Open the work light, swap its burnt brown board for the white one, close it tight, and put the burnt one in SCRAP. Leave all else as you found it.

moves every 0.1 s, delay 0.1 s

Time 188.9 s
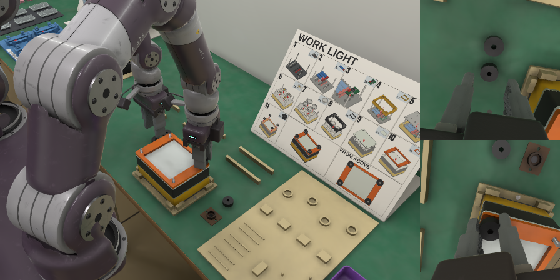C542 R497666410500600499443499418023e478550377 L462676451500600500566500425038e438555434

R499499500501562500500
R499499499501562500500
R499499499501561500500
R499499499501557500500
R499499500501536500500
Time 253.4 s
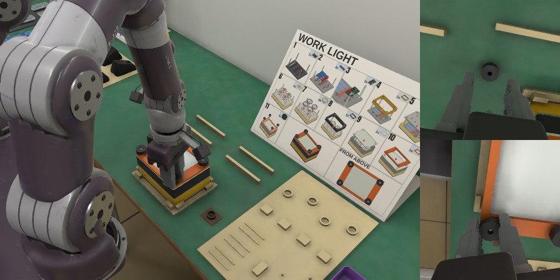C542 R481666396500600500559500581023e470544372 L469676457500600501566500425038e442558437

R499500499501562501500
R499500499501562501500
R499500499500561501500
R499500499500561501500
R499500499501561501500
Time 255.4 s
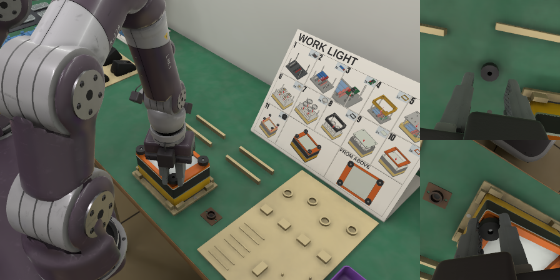C542 R481666396500600500401500517023e470544372 L469676457500600501566500425038e442558437

hold
R499499499500474500511
R499499499500449500500
R500499500500439500500
R500500500500439500500
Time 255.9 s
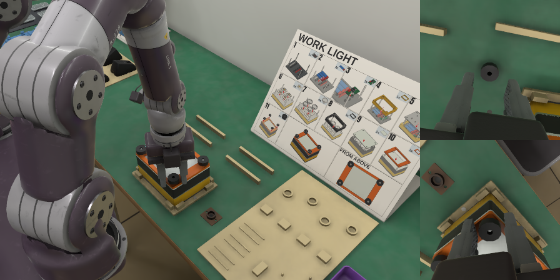C542 R480666396500600500404500471034e470544372 L469676457500600501566500425038e442558437

R500500500500439499500
R499499499501438499500
R499499499500439500500
R500499499500439500500
R500499499500438499500
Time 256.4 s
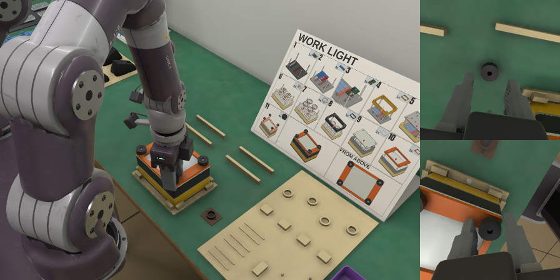C542 R480666396500600500484500401034e470544372 L469676457500600501566500425038e442558437

R500499499500438499500
R499500499500439499500
R499500500500439499500
R499499500500438499500
R500499499499438499500
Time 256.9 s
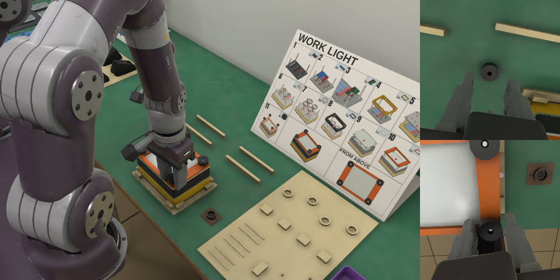C542 R480666396500600501588500453034e470544372 L469676457500600501566500425038e442558437

R500499499499439499500
R499499499500439500500
R499499499500439500500
R500500499500439499500
R500500499500438499500
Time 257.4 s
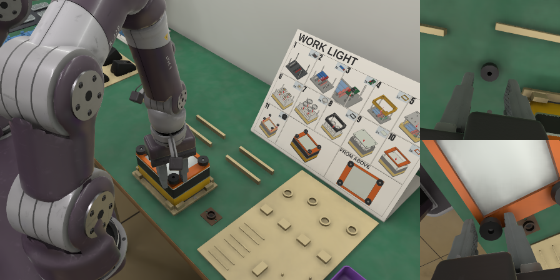C542 R480666396500600500587500549034e470544372 L469676457500600501566500425038e442558437

R500499499500438499500
R499499499500439499500
R499499500500439499500
R499500500500439500500
R500499499500438500500
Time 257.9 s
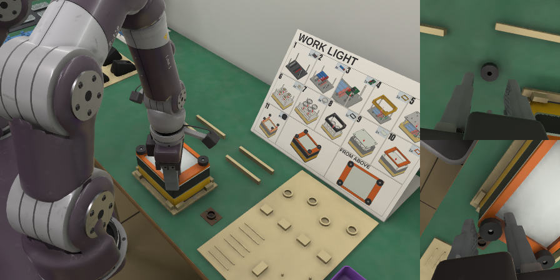C542 R480666396500600500493500600034e470544372 L469676457500600501566501425038e442558437

R500499499501438499500
R500499499501447499482
R499500499500489500500
R499500499500534500500
R499500499500557500500
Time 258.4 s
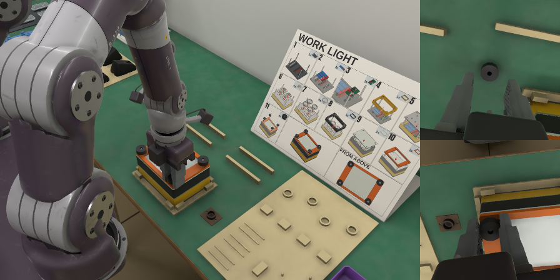C542 R481666396500600500443500582024e470544372 L469676457500600501566501425038e442558437

R499500499500562501500
R499500499500562501490
R500500499500561501500
R500500499501561501500
R500500499501562501500
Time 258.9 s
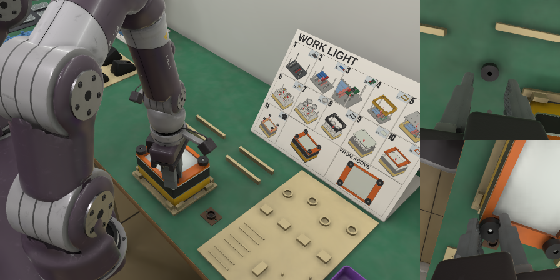C542 R480666396500600500549500587023e470544372 L469676457500600501566500425038e442558437

R499500499501562501500
R499500499501561501500
R499500499500561501500
R499499499500562501500
R499500499500562501500
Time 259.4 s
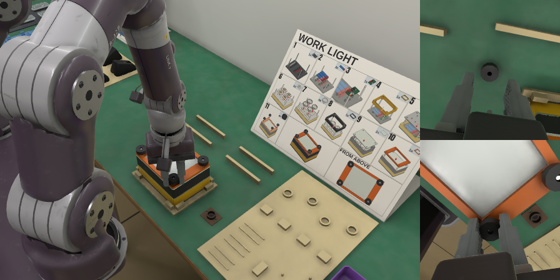C542 R481666396501600500600499493023e470544372 L469676457500600501566500425038e442558437

R499500499500562501500
R499500499501561501500
R499500499501561501500
R499499499501562501500
R499499499501562502500
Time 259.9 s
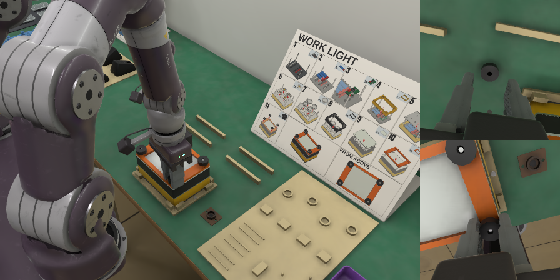C542 R481666396501600500548499412023e470544372 L469676457500600501566500425038e442558437

R499499499501562502500
R499499499501561501500
R499499499501561500500
R499500499501561500500
R499500499501561501500
